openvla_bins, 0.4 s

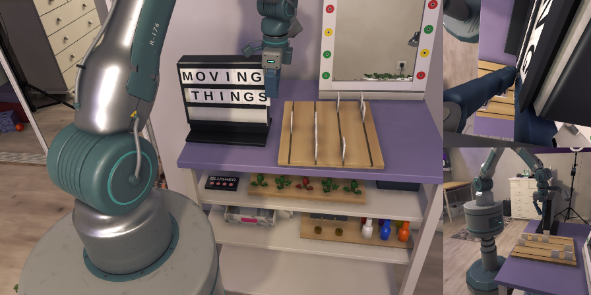R 141 -149 1012, 3 79 61, 26 -60 76, 3. Camera 638, -11 -80 -58

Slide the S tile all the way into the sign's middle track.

128 128 128 128 128 128 42
